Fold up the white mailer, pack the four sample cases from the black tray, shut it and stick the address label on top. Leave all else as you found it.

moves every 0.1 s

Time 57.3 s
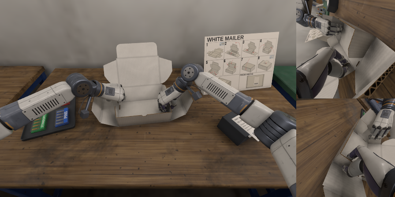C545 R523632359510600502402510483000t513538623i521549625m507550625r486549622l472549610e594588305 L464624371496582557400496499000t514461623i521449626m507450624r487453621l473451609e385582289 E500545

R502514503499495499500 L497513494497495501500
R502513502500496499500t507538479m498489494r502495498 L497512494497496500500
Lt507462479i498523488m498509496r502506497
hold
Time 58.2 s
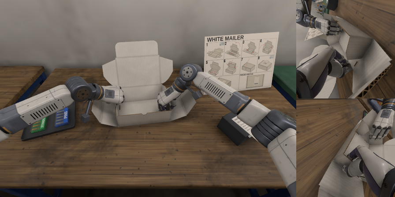C545 R523633360510600502403510479000t514538623i521549625m506549625r487548623l472549610e592588306 L463625369493581558400495495000t513462623i520450626m506450624r488452622l473451609e383582287 E500545

Rt505538479m499490494r501497498 L495517490503499501500t508462478r501506497
L497515491503499501500
Rt507538479i497477488m500489493r502494496 L499515492503499501500i498521489r501506497
L500518492504499501500
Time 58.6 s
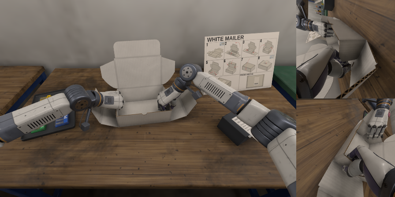C545 R523633360510599502403510478000t514538623i521549625m505549625r488548622l472549610e592588306 L463628366492576565400495494000t513462624i521450625m506450624r487451621l473451609e381584283 E500545

L500520493506499503500
Ri497477488m499490494r500496498 L501520494508499506500
L503517496509499508500
L503515498508499508500t508461478i497522488m499509495r501505498
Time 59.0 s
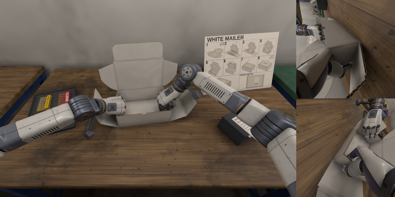C545 R523633360510599502403510478000t514538623i521549625m508549625r487548622l472549610e592588306 L464630365487566574401488492000t513462624i522449626m505451624r488452621l473451609e381589280 E500545

L500515498505500506500
L498515498
hold
hold
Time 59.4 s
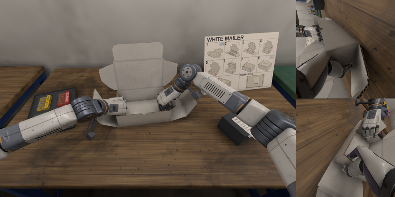C545 R523633360510599502403510478000t514537623i521549625m508549625r487548622l472549610e592588306 L464631365484565575401485492000t513462624i521449626m502451624r488453621l473451609e382590281 E500545

hold
R502509500t503521492i499488495m497494497r501498499
R502507501t500499500i500499500m500499500r500499500
R501505501t500498500i500502500m501502500r500502500l500502500
R501503500t500496500i499504500m503504500r500505500l500504500
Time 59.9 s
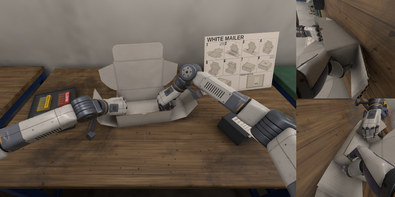C545 R523633360510599502403510478000t514536624i522551626m508550625r487548622l472550610e592588306 L465631365484565574401485492000t513462624i521449626m502451624r488453621l473451609e382590281 E500545

R501501500t500491500i500514499m501509499r499515500l500513500
R501498501t501477500i500528499m502524501r499524501l500524500
R500489501500500498500t501461499i500545496m500532501r499533500l501527501
R499479501500500496500t502458497i500528500m498524501r501526500l501528499
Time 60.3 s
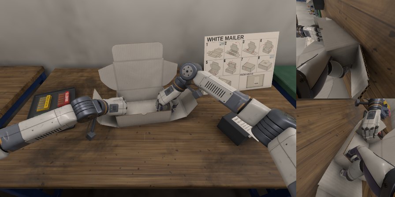C545 R523631359511599502403511478044t515515624i522575625m510573626r486572623l472572610e592587306 L464631364484565575401485492000t513462624i521449626m502451624r488453621l473451609e382590281 E500545

R498468501501500495500t501475498i499517500m498514500l500517499e500481508
R498462501501500495500t502499500i499502501m496508499r501509499l501509498e500477509
R498458501500500496500t501511502l500505498e498477509
R499460502501500498500t500511502e499480507
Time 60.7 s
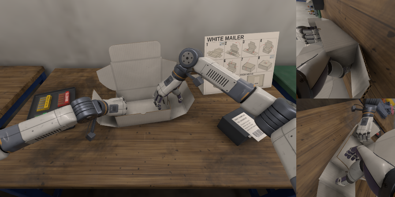C545 R523616359518598503404518478078t517497624i521591625m505589625r487590622l473588609e592579309 L464631364484564575401485492000t513462624i521449626m502451623r488454621l473451609e382590281 E500545

R502472502506501502500t498506501r500501500
R507486502511503506500t498503500
R510494502514504509500m499500500
R510495503515503510500
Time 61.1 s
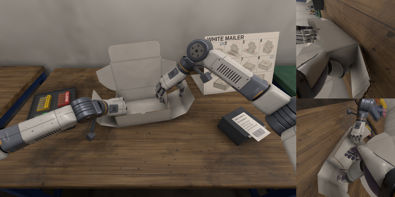C545 R525608360513598513403515483072t515503624i521591625m505590625r487591622l473589609e599577306 L464631364484564575401485492000t514462624i521449626m502452623r488454620l473451609e382590280 E500545

R509495503516503509500
R510495503516504509500
R511493504515504510500
R515491505513504510500
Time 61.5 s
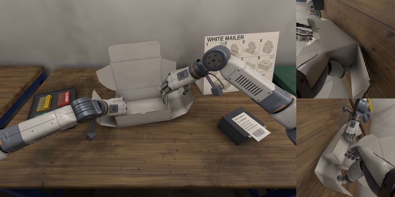C545 R529604362500593537400503491072t515503624i521591625m504590625r487591622l473589609e610581297 L464631364484564575401485492000t514462624i521449626m502452623r488454620l473451609e382590280 E500545

R524485508508506511500
R533481510502508512500
R542486512498508514500
R547497511496507515500
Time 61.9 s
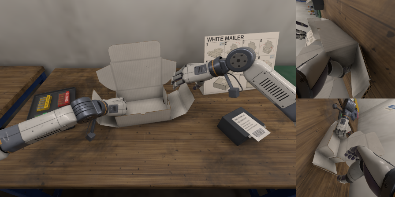C545 R541597365488589543401487501072t515503624i521591625m504590625r487591622l473589609e619582287 L464631364484564575401485492000t514462624i521449626m502452623r488454620l473451609e382590280 E500545

R550506510496507516500e520505470
R549512509497506517500e517506471
R545520508499505517500
R539526507500504515500
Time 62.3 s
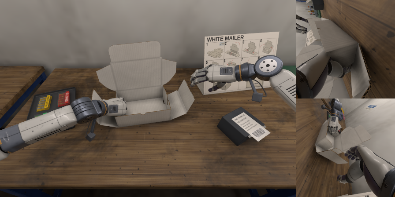C545 R561601368471586542407464510072t515503624i521591625m504590625r487591622l473589609e626585276 L464631364484564575401485492000t513462624i521449626m502452623r488454620l473451609e382590280 E500545

R524520505500502509500
R508509503
R499502501500500500500
R498501501
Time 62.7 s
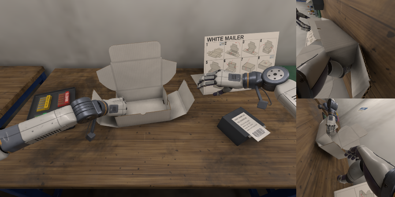C545 R567606369464583542411456511072t515503624i521591625m504590625r487591622l473589609e626588272 L464631364484564575401485492000t513462624i521449626m502452623r488454620l473451609e382590280 E500545

hold
hold
hold
R498502502
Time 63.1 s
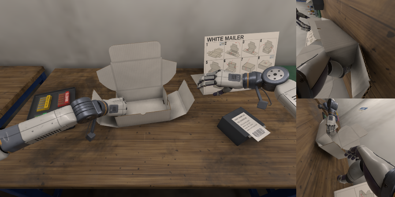C545 R567606369464583543411456511072t515503624i521591625m504590625r487591622l473589609e626588272 L464631364484564575401485492000t513462624i521449626m502452623r488454620l473451609e382590280 E500545

hold
hold
R499501502
hold
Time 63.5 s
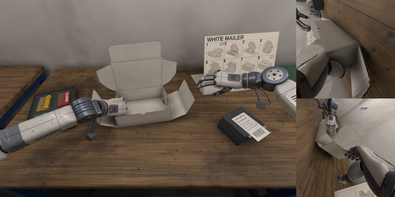C545 R566606370464583543411456511072t515503624i521591625m504590625r487591622l473589609e626588273 L464631364484564575401485492000t513462624i521449626m502452623r488454620l473451609e382590280 E500545

hold
R494508505500499501500
R489517508500498502500
R487527508500497502500
R487530505500497502500
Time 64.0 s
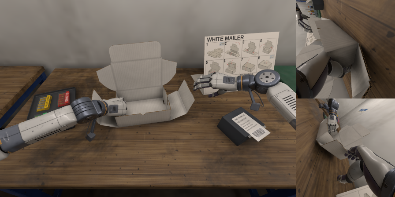C545 R563612371461582542412454509072t515503624i521591625m504590625r487591622l473589609e623592275 L464631364484564575401485492000t513462624i521449626m502452623r488454620l473451609e382590280 E500545

R476522501499498503500
R463511499498498505500e489511506
R458499499498495507500e487508512
R461492501498492507500
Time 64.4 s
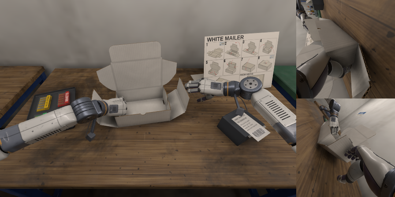C545 R550617371454580538415448506072t515503624i521590625m504590625r487591622l473589609e617597278 L464631364484564575401485492000t513462624i521449626m502452623r488454620l473451609e382590281 E500545

R462488503497490508500
R461490504497489508500
R461495503497489508500
R461501503496489507500
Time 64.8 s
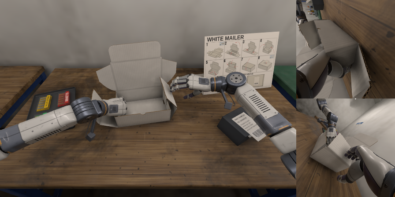C545 R534612371440575528421439495072t515503624i521590625m504590625r487591622l473589609e608600287 L464631364484564575401485492000t513462624i521449626m502452623r488454620l473451609e382590280 E500545

R461505502496490504500
R462508502497491501500
R466512500499494496500e482498515
R472515499501497491500
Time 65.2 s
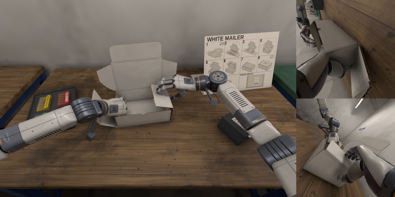C545 R519615370436575517423437488072t515503624i521590625m504590625r487591622l473589609e597601294 L464631364484564575401485492000t513462624i521449626m502452623r488454620l473451609e382590280 E500545

R483511499501499492500
hold
hold
Rt501503501
Rt501504501
